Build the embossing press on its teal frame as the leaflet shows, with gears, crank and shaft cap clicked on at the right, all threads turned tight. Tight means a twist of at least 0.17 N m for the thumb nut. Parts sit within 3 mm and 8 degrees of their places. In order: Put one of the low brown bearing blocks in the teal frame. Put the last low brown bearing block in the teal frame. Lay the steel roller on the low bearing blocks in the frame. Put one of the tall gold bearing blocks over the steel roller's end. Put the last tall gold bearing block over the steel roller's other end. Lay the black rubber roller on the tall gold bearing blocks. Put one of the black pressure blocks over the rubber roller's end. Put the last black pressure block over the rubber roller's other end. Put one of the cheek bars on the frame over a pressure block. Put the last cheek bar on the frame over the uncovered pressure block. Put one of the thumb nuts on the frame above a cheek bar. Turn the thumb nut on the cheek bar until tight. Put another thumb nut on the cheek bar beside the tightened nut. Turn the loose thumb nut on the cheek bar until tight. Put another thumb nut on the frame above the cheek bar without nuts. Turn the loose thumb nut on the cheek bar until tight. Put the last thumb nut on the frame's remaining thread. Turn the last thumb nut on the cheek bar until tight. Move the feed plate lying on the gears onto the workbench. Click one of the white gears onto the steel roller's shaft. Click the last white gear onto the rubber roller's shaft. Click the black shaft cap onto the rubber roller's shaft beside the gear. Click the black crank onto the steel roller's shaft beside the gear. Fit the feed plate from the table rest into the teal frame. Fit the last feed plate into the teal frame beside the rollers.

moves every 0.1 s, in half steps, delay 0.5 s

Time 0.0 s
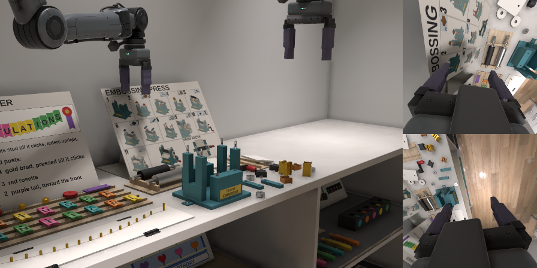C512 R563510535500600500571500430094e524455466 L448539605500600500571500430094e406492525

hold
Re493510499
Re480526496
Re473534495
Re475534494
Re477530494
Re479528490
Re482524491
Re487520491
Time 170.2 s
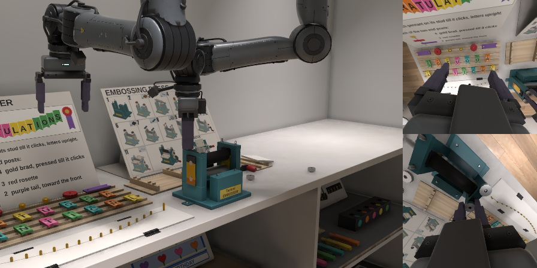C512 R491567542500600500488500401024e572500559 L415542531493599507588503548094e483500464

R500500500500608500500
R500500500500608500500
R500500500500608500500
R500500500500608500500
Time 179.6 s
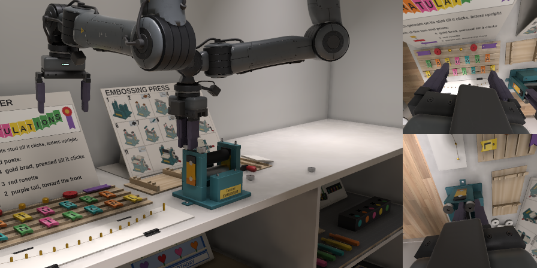C512 R491567542500600500441500580024e579499556 L415542531493599507588503548094e483500464

R500500500500610500500
R500500500500612500500
R498500500500610500500
R500500500500606500500
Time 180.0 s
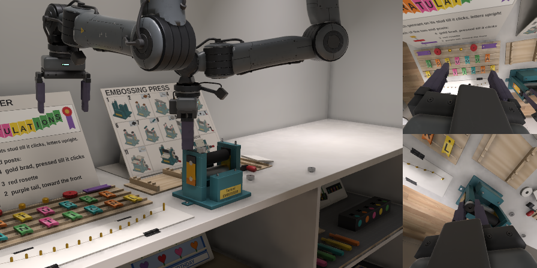C512 R491567542500600500522500597024e577500555 L415542531492599507588503548094e483500464

R500500500500592500500
R500500500500574500500e489500486
R500500500500562500500
R500500500500556500500e497500495
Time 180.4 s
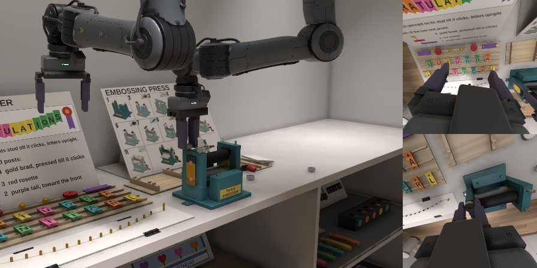C512 R491567542500600500589500546024e573500551 L415542531492599507588503548094e483500464

R500500500500554500500e502500502
R500500500500552500500e500500502
R500500500500552500500e500500502
R500500500500554500500e500500502
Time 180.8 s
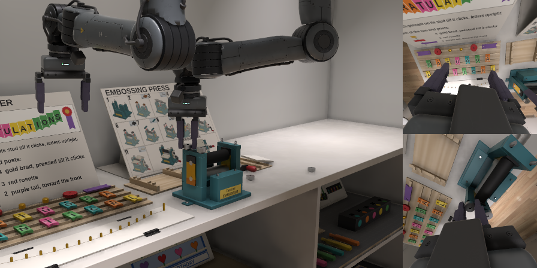C512 R491567542500600500598500482024e569500547 L415542531492599507588503548094e483500464

R500500500500554500500e500500500
R500500500500554500500e500500500
R500500500500554500500e498500500
R500500500500554500500e498500500
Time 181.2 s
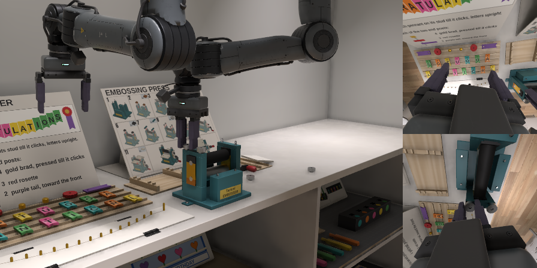C512 R491567542500600500582500443024e569500547 L415542531492599507588503548094e483500464

R500500500500554500500e500498500
R500500500500552500500e500498500
R500500500500532500500
R500500500500512500500
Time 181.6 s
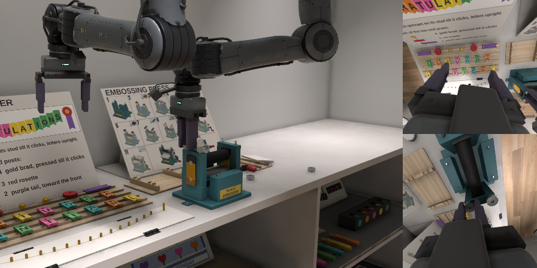C512 R491567542500600500552500415023e569500547 L415542531492599507588503548094e483500464

R500500500500494500500
hold
hold
hold
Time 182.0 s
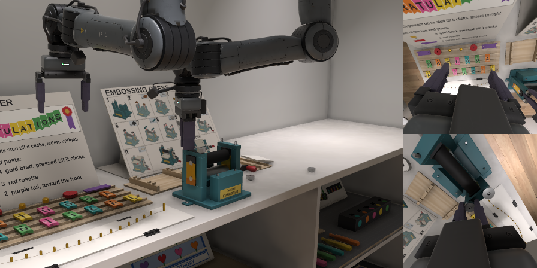C512 R491567542500600500518500402022e569500547 L415542531492599507588503548094e483500464

hold
R500500500500498500510
hold
hold
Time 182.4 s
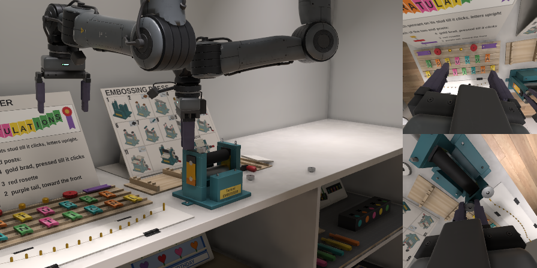C512 R491567542500600500519500402022e570500547 L415542531492599507588503548094e483500464

hold
hold
hold
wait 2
R500482500
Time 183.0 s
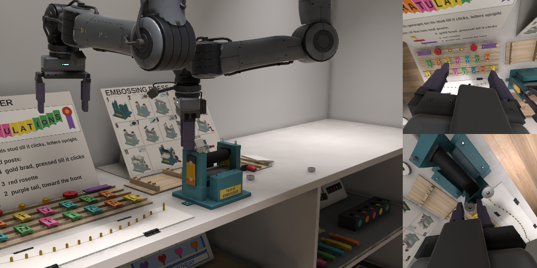C512 R491567542500600500519500402032e570500547 L415542531492599507588503548094e483500464

R502466502500496500506e499502571
R517464519500480500500e521498579
R536468535500460500500e547494564
R553484551500436500500
R565500565498420500500
R572508571498412500500
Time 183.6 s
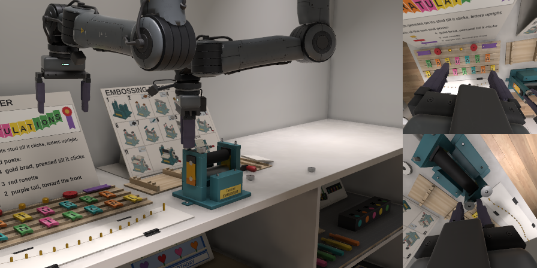C512 R491563542500600500521500402032e569500555 L415542531492599507588503548094e483500464

R574510571500410500500
R574510573502408500500
R571510575502408500500
R569510574502410500500
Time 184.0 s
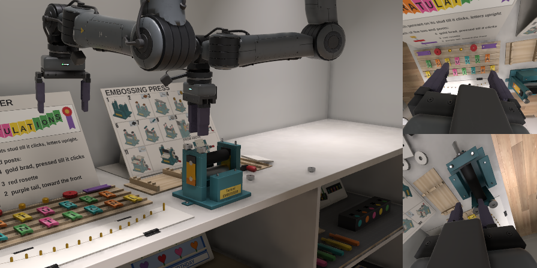C512 R501560553500600500562500422038e584498562 L415542531493599507588503548094e483500464

R571512575502410500500
R570528572502414500500
R563552565500424500500
R543580543500446500500
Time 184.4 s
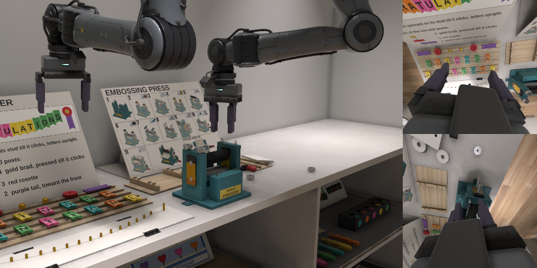C512 R518562570500600499598500481038e601492544 L415542531493599507588503548094e483500464

R522598523502470500500
R508596512502488500500
R501582504
R498554502
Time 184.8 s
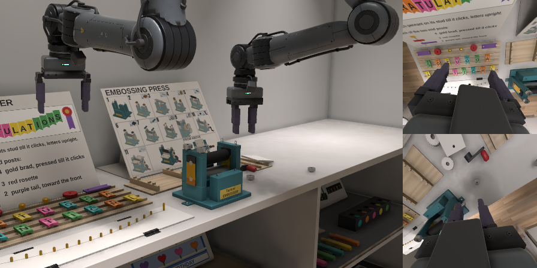C512 R533568585500600499590500544038e595489524 L415542531493599507588503548094e483500464

R500526500
R500510500
hold
hold
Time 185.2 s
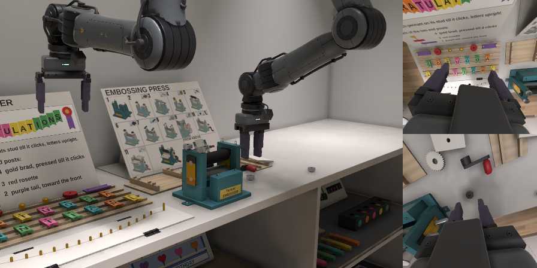C512 R536589588500600500583501556038e589492527 L415542531492599507588503548094e483500464

hold
R500510500
R500520498
R500528498500502500500
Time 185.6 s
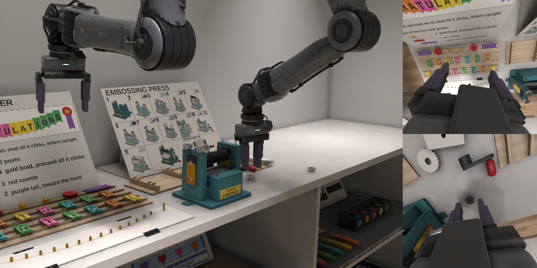C512 R536593588500600500583500556038e588493528 L415542531492599507588503548094e483500464

R500534498
R498528500
R500518502
R502510500
hold
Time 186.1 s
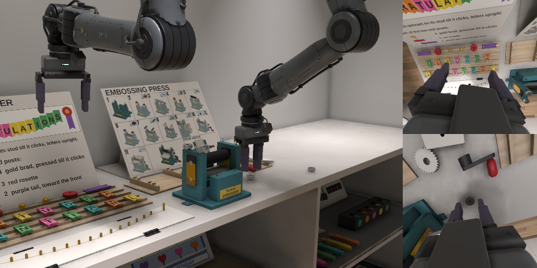C512 R536595588500600500583500556038e587494529 L415542531492599507588503548094e483500464

hold
R498498500500500500462
hold
R500500500
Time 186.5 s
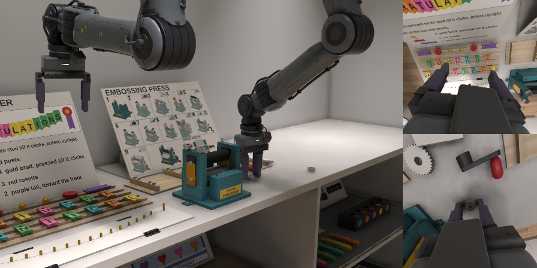C512 R536601588500600500584500555038e585495532 L415542531492599507588503548094e483500464

hold
hold
hold
hold
hold
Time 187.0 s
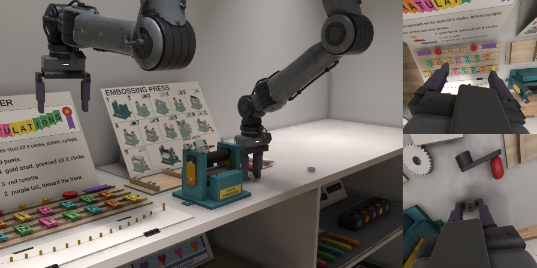C512 R536601588500600500584500555038e585495531 L415542531492599507588503548094e483500464

hold
hold
hold
hold
R500480500500498500500
